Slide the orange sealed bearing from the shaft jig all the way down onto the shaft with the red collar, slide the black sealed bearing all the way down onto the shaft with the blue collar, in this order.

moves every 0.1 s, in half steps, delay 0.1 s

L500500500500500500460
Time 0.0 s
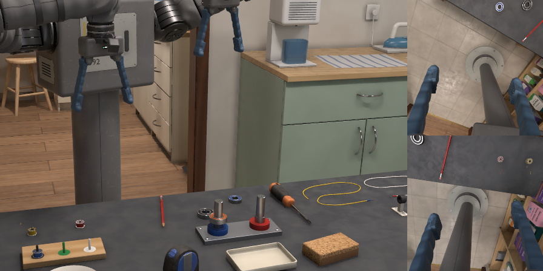C519 R443606606500600500419500442124e367553574 L515582662500600500419500441124e557527734

L499506489500500500460
L500514473500498500460
L499528445499496499460
L499544415499496499470
L499556391499494499500
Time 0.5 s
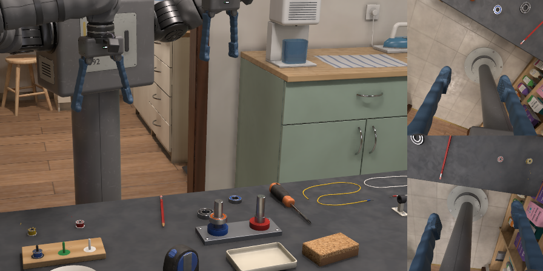C519 R443606606500600500419500442124e367553574 L515585657500600500420500440084e557527730

L500564375497494497500
L499568367497494497500
L499570364496494499500
L498570363496492499500
L499570364494492497500
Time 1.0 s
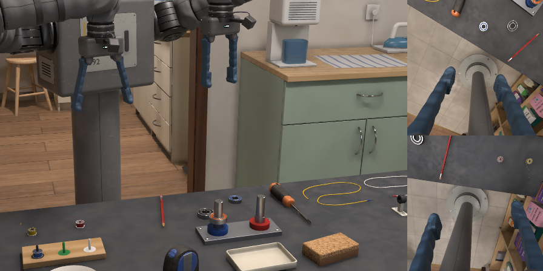C519 R443606606500600500419500442124e367553574 L514599629501600500423501437070e553531703

L499570364494492497500
L498570363494492497500
L499572361494492497500
L499572361496492496500
L501572363496492496500
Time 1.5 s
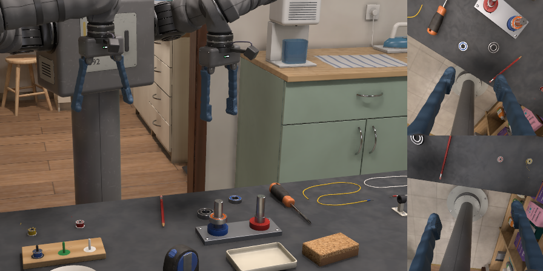C519 R443606606500600500419500442124e367553574 L514613602503600498426501432070e543540680

L499570364496492496500
L499572364494494497500
L499576367493494496500
L500584378493494496500
L499592391494494497500
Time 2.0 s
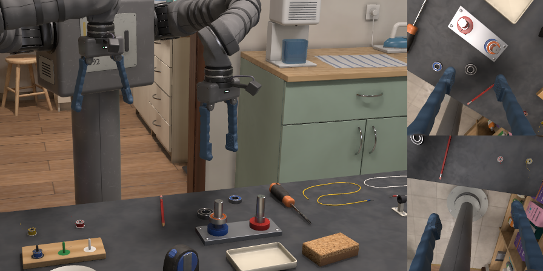C519 R443606606500600500419500442124e367553574 L514628575504600497430501429070e526554659

L499588418496494496500
L500576446496494496500
L501552472
L502530486
hold
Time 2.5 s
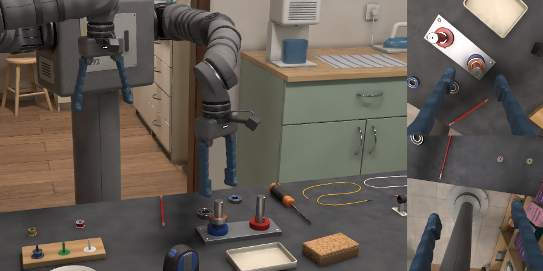C519 R443606606500600500419500442124e367553574 L514642565506600495432500426070e513566650

hold
hold
hold
L501516499
L501536499
L501564499
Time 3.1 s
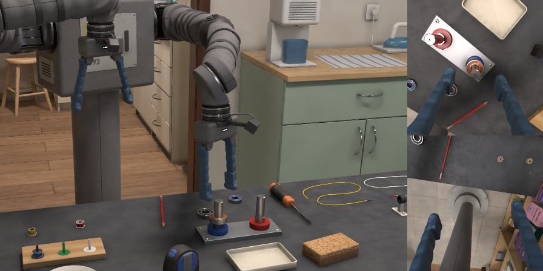C519 R443606606500600500419500442124e367553574 L514643564506600495432500426070e512567650

L501582499
L501580499
L501566499
L500542500
L500524500
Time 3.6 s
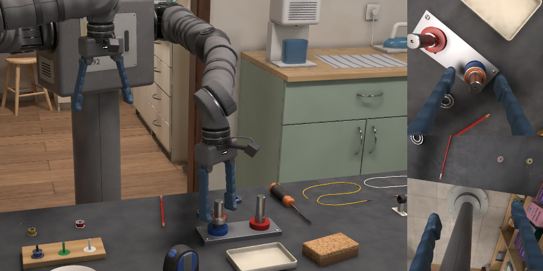C519 R443606606500600500419500442124e367553574 L514657564506600495432500426070e509577649

hold
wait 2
L500500500500500500460
L500500500500500500460
L500500500500500500460
hold
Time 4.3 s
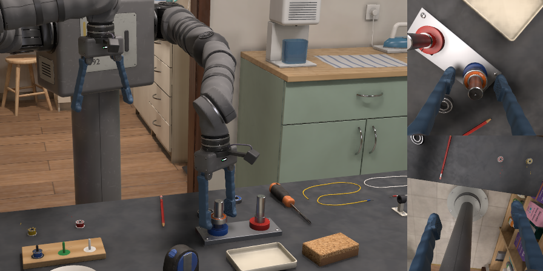C519 R443606606500600500419500442124e367553574 L514660564506600495432500426070e509578649

hold
L500500500500500500460
L500500500500500500490
L500500500500500500490
L500500500500500500490
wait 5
L500484500
L500470500
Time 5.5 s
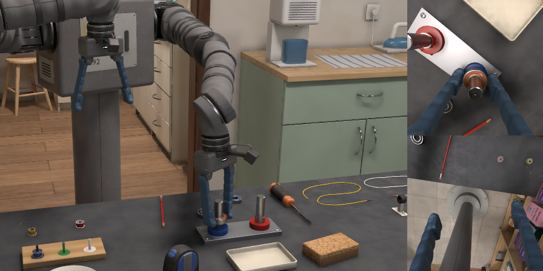C519 R443606606500600500419500442124e367553574 L514660564506600495432500426041e509578649

L500452500
L500444500
L500438500
L504436501
L523440507
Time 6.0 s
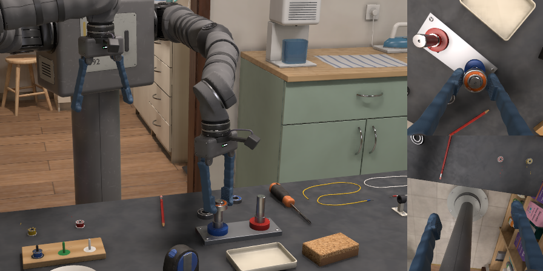C519 R443606606500600500419500442124e367553574 L514650564506600494432500426041e511572650

L550448516
L581464527
L601482532
L606498535
L601510532
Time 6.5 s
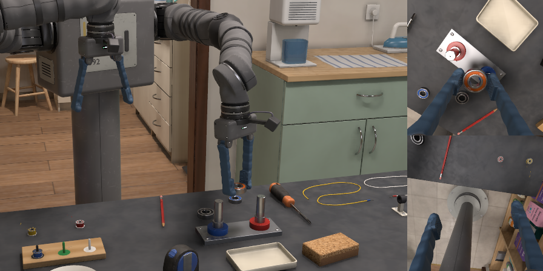C519 R443606606500600500419500442124e367553574 L527642568506600495432500426041e519566653

L575522525
L546528515
L520524508
L509514502
hold
